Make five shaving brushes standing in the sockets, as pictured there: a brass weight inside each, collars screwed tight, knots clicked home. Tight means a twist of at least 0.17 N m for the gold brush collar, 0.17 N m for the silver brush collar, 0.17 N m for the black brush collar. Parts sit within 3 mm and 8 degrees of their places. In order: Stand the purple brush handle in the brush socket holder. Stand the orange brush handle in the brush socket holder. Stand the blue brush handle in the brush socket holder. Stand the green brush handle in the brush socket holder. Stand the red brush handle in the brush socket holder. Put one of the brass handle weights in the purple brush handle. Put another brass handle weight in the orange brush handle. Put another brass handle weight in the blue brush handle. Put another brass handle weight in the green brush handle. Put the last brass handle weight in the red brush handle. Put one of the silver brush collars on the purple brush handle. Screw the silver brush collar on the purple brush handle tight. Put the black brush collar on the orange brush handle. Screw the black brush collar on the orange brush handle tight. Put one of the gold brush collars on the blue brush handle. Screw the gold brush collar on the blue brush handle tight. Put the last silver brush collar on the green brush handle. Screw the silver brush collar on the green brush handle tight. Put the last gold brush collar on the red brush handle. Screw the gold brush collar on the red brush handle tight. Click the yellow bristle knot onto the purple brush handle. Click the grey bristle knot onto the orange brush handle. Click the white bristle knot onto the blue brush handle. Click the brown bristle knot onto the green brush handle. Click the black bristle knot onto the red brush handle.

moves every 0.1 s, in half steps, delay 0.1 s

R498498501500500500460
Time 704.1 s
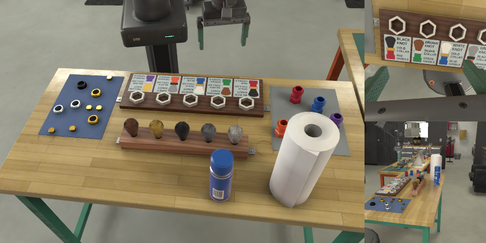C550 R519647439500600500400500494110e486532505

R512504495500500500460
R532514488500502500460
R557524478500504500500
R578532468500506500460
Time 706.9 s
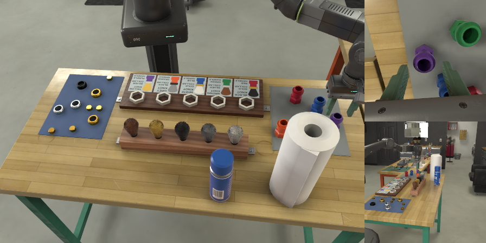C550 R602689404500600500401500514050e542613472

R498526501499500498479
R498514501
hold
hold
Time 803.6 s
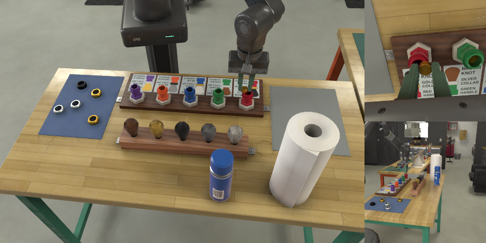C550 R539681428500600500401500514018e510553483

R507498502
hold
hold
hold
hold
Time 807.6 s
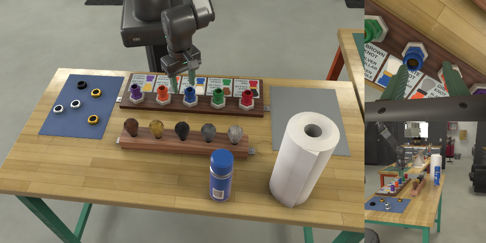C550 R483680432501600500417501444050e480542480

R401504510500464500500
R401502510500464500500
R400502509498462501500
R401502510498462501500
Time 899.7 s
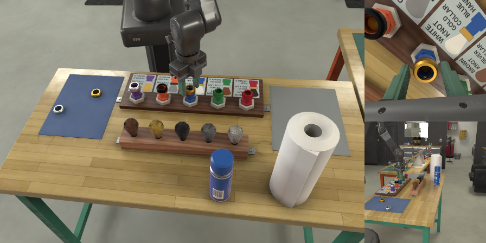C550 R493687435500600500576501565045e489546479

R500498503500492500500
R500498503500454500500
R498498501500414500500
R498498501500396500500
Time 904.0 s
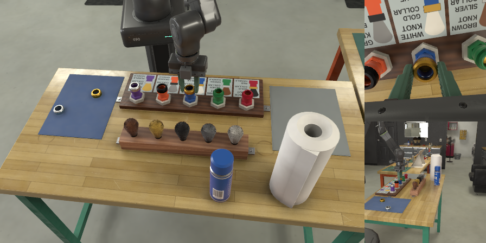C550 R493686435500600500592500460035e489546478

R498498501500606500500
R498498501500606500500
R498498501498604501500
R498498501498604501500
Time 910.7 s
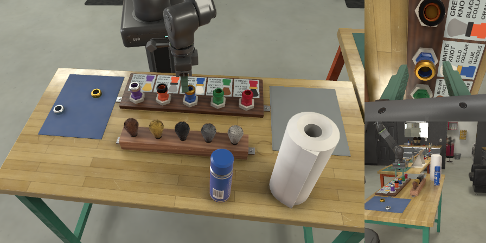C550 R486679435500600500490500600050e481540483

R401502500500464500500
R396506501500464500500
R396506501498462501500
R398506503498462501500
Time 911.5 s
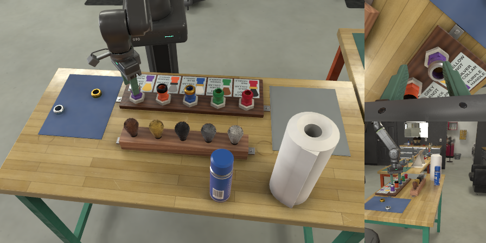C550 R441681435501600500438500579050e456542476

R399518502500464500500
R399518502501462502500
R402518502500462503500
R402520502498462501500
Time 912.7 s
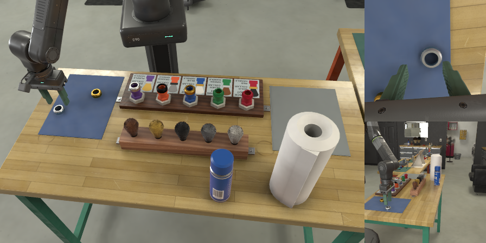C550 R381694434501600500401501514050e419558469

R498498501500498500500
hold
hold
R503518500
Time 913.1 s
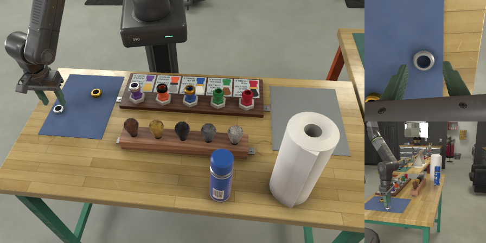C550 R379694434501600500401500511050e418559469

R504536499
R503536497
R503524500498500501478
R503512503
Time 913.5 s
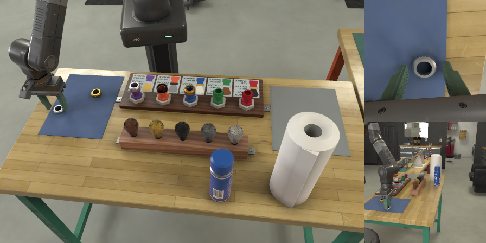C550 R379701434500600500401500511050e416563465

R503504503500500500500
R501500502
hold
hold
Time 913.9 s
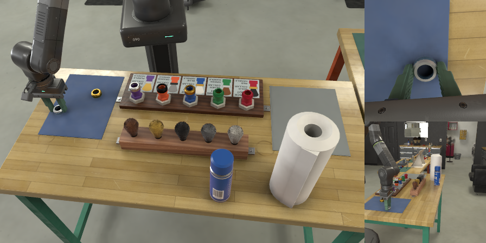C550 R379702434500600500401500511035e416564465

R501498502500500500493
R501498502500500500504
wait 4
R504498502
hold
hold
hold
R508478504500496500500
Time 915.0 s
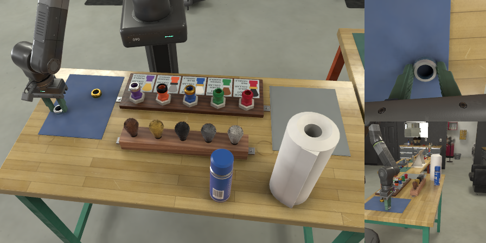C550 R379702434500600500401500511035e416564465

R520458502500490500500
R547452500498478501500
R574458500500470500500
R589464500500466500500
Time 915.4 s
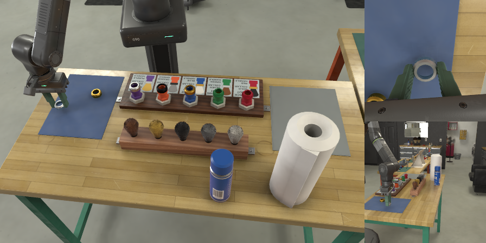C550 R384695434500600500400500502035e421558468

R597472499500464500500
R599476500500464500500
R599476500500464500500
R599474500500464497500
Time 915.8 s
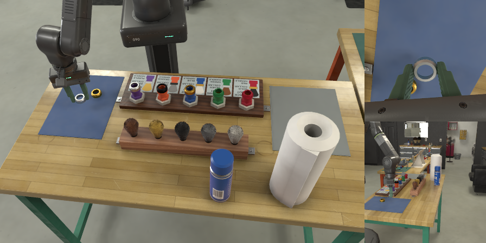C550 R408688434499600500404500472035e439549471

R598474501500462497500
R597476499500462500500
R598478498500464500500
R599480500500464500500
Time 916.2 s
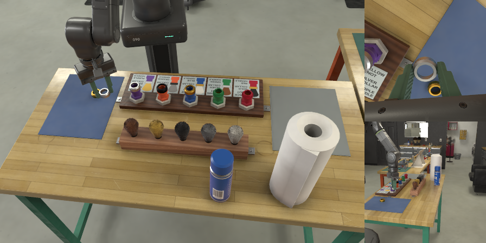C550 R429683433499600500416500446035e452543475

R599484500499464498500
R599490500500464497500
R601496498502464499500
R602498500500464500500
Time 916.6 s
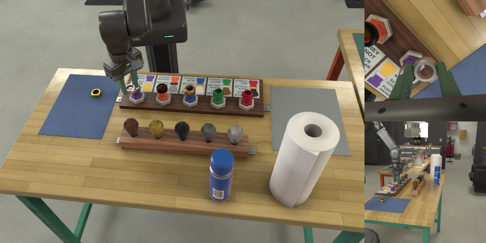C550 R451680433500600500434500424035e466541478

R602498500499464498500
R599498500499464498500
R599500500500464500500
R599498500502464499500
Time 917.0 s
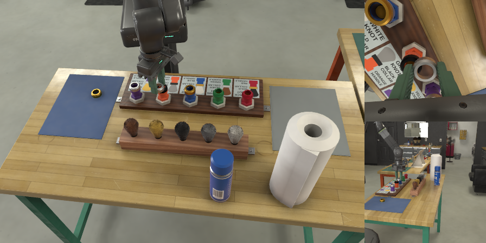C550 R474680433499600500458500409035e478542480

R599498500500464497500
R598500498499464498500
R598500498499464498500
R599502500500464500500
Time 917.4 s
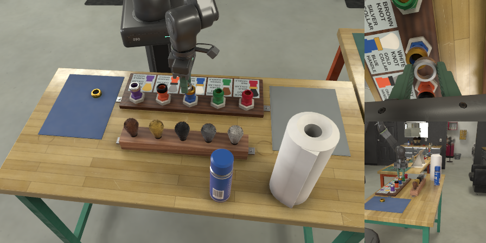C550 R496680432499600500485500401035e490544482

R594504499502466499500
R574506500500472497500
R548504501499480498500
R524500501
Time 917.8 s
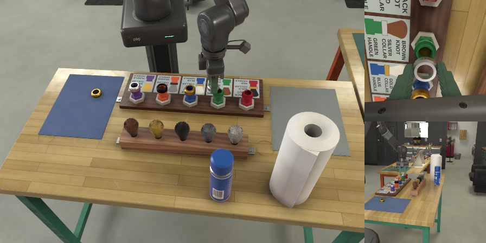C550 R515682432500600500508500400035e499547483

hold
hold
hold
hold
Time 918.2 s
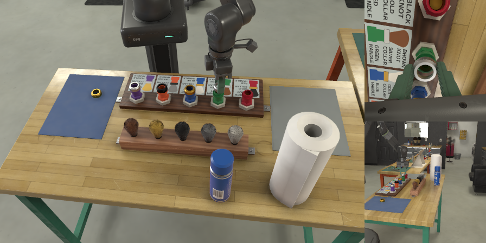C550 R517682432500600500511500401035e500547483

hold
R496498501
hold
R496498501
hold
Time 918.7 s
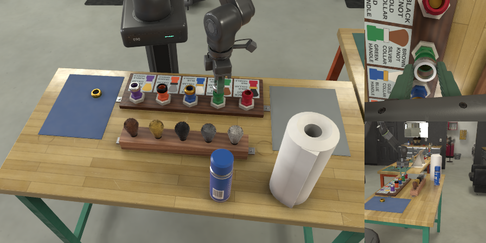C550 R516682432500600500510500401035e499547483

hold
hold
R498508504
R498518504
R498518501
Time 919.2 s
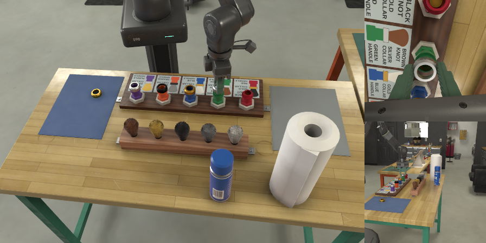C550 R516684432500600500510500401035e500548482

R498512501500506500500
R498506501500542500500
R498504501500582500500
R498504501500602500500
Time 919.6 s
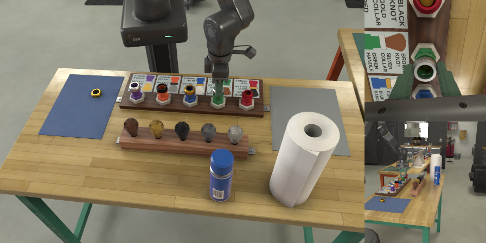C550 R516685432500600500488500401035e501549481

R498504501500606500500
R498504501500604500500
R498504501500604500500
R498504501500606500500
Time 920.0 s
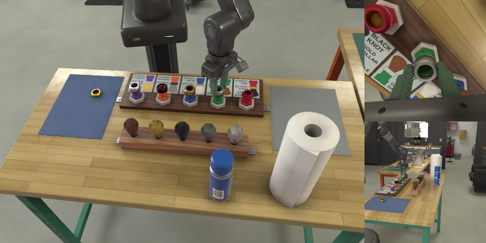C550 R516685432500600500416500446035e501549481

R498504501500606500500
R498504501500604500500
R498504501500604500500
R498504501500604500500
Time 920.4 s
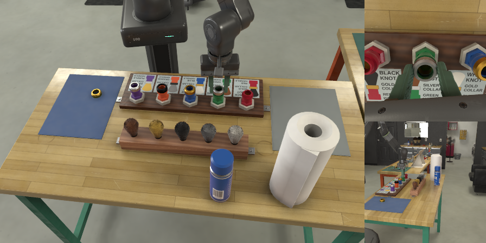C550 R516685432500600500402500522035e501549481

R498504501500606500500
R497504503500606500500
R497504503500604500500
R497504503500604500500
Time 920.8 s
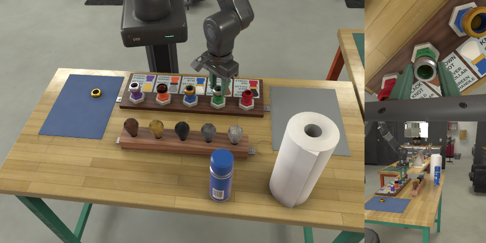C550 R516685432500600500439500579035e501549481

R498504501500606500500
R498504501500606500500
R498504501500604500500
R497504503500604500500
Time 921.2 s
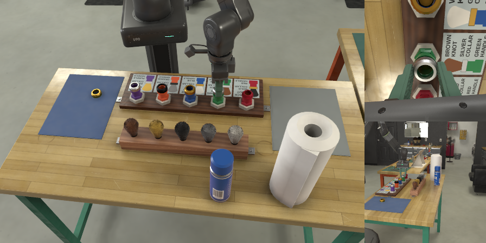C550 R516685432500600500514500599035e501549481

R497504503500598500510
R497504503500562500500
hold
hold
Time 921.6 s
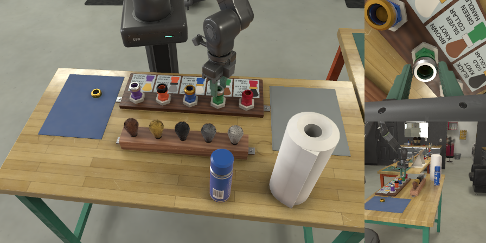C550 R516686432500600500565500576045e501550480

R498498501500494500500
R500496503500454500500
R500498503500414500500
R498498501500396500500
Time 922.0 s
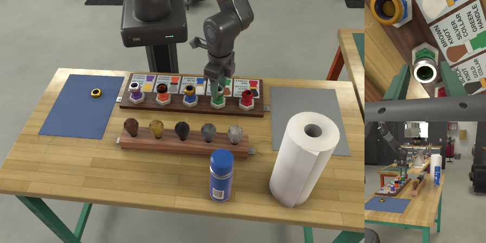C550 R516686432500600500545500589045e501550481

R498498501500392500500
R498498501499392498500
R498498501499392498500
R497498503500392500500
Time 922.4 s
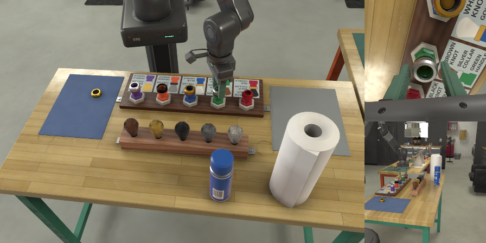C550 R516686432500600500456500590045e501550481

R497498503500392500500
R498498501500392500500
R498498501500394500500
R498498501500394500500
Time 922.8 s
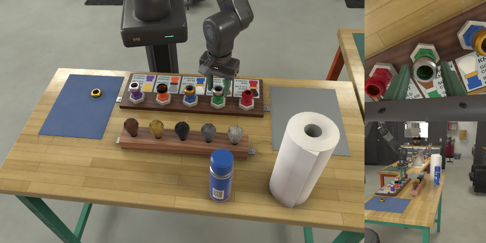C550 R516686432500600500404500529045e501550481

R498498501500392500500
R498498501500392500500
R498498501500392500500
R498498501500392500500
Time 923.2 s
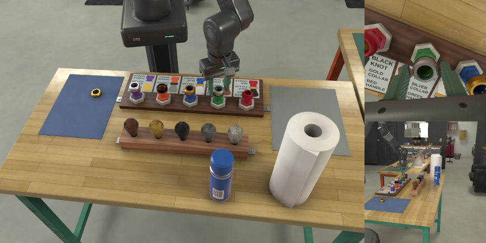C550 R516686432500600501414500449045e501550480

R500498503500392500500
R500498503500392500500
R497498503499392498500
R497498503499392498500
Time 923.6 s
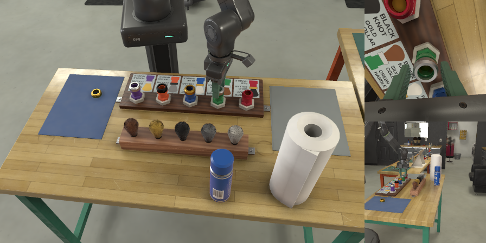C550 R516686432500600500479500402045e501550481

R498498501500392500500
R498498501500394500500
R498498501500394500500
R498498501500392500500
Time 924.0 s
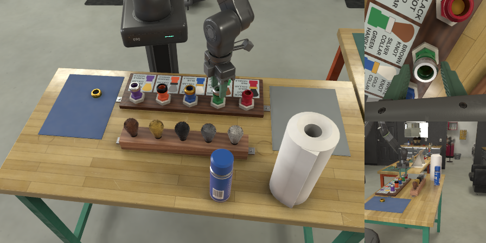C550 R516686432500600501548501412045e501550481

R498498501499392498500
R498498501499392498500
R497498503500392500500
R497500503500392500500
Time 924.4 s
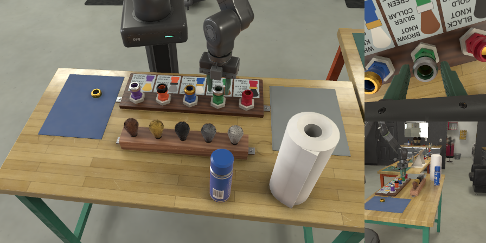C550 R516686432500600500599500487045e501550481

R498498501500400500484
R498498501500436500500
R498498501499472498500
hold
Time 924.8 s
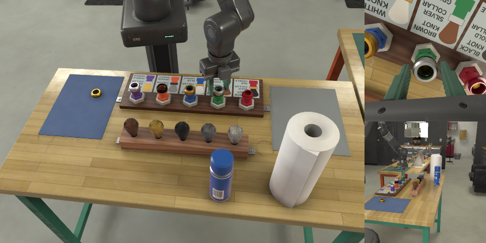C550 R516686432500600500593500537035e501550481

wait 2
R500498503500500500493
hold
R498498501500500500504
hold
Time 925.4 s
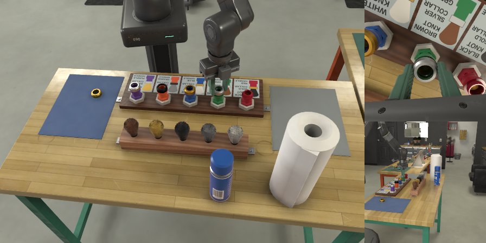C550 R516686432500600500593500537035e501550481

hold
hold
R497498503500546500500
R497498503500592500500
R498498501500608500500
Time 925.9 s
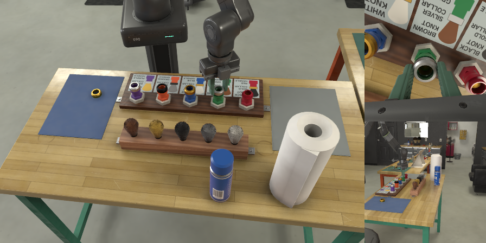C550 R516686432500600500599500514035e501550481

R498498501500608500500
R498498501498608501500
R498498501498608501500
R498498501500608500500
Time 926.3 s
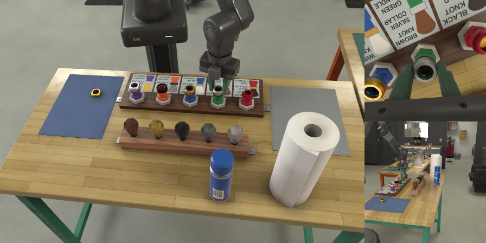C550 R516686432500600500583500445035e501550481

R497498503500608500500
R497498503500608500500
R497498503500610500500
R497498503500610500500
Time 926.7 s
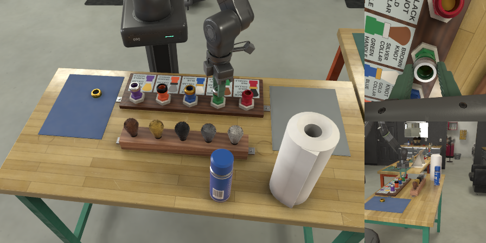C550 R516686432500600500516500401035e501550481

R497498503500608500500
R497498503501608502500
R497498503501608502500
R497498503500608500500
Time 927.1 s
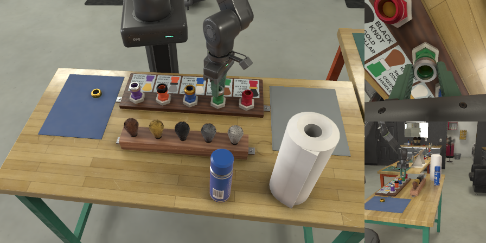C550 R516686432500600500438500422035e501550481

R497498503500608500500
R497498503501608502500
R498500501501608502500
R497500503500608500500
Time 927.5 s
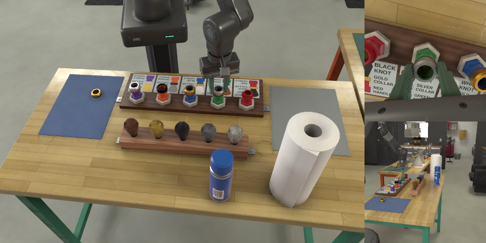C550 R516686432500600500400500503035e501550481

R497498503500610500500
R497498503500610500500
R497498503500608500500
R497498503500608500500
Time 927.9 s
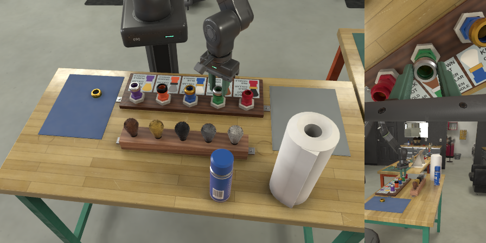C550 R516686432500600500428500569035e501550481

R498498501500608500500
R498498501500608500500
R498498501502608499500
R498498501502608499500
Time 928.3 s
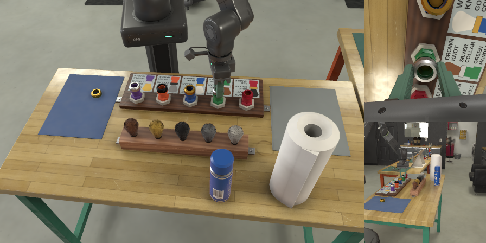C550 R516686432500600499502501600035e501550481

R498498501500602500510
R500498503500564500500
hold
hold
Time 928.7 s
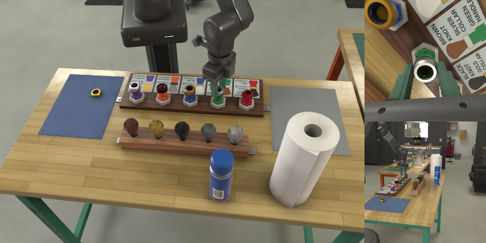C550 R516686432500600500564500576036e501550480

R498498501500492500500
R497498503500454500500
R497498503500414500500
R498498501499396498500
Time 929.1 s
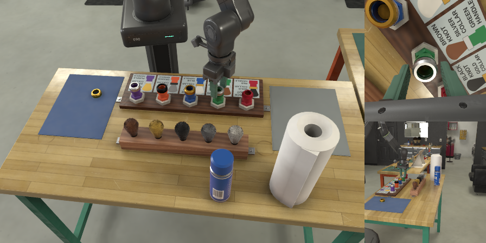C550 R516686432500600500545500589045e501550481

R498498501499392498500
R498498501500392500500
R498500501500392500500
R498500501500392500500
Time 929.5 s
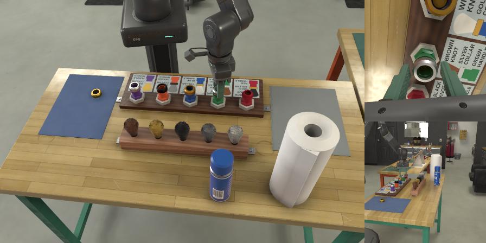C550 R516686432500600500475500597045e501550481

R497498503500392500500
R498498501500392500500
R498498501500392500500
R498498501500392500500
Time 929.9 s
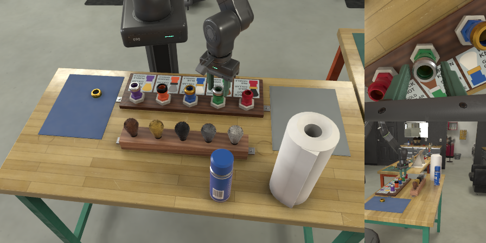C550 R516686432500600500408500538045e501550480

R500498503500394500500
R500498503499394498500
R497498503500392500500
R497498503500392500500
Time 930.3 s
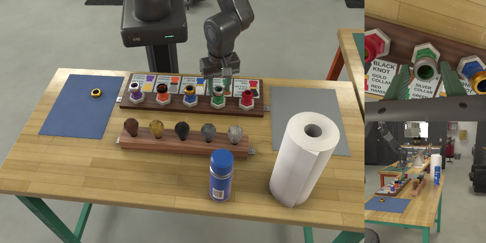C550 R517686432500600500405500468045e501550480

R498498501500392500500
R498498501500392500500
R498498501500392500500
R498498501500392500500
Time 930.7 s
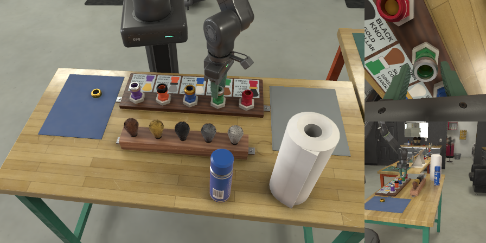C550 R516686432500600500469500405045e501550480

R498498501500392500500
R498498501500392500500
R497498503499394498500
R497498503499394498500
